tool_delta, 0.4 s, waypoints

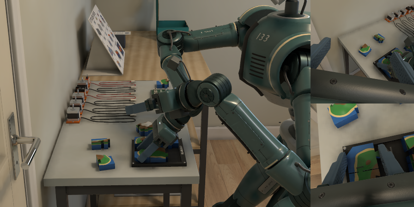R -37 644 1287, -67 74 -2, -4 -1 100, 57. L -19 427 1115, -72 40 57, 65 10 76, 110. Base. Camera 673, 0 35 94, 100 0 0

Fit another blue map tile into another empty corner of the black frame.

R500500500500500500515 L500500500 B500500500
